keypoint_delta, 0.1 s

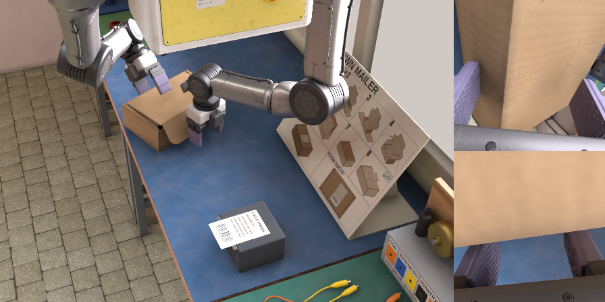R -59 1023 1243, -4 100 3, 70 0 71, 65. L -199 966 1354, 45 77 -45, 55 -64 -54, 94. Base. Camera 1916, 0 66 75, 100 0 0

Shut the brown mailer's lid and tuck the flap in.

R501471500495500505495499505 L503492497501498500503499499
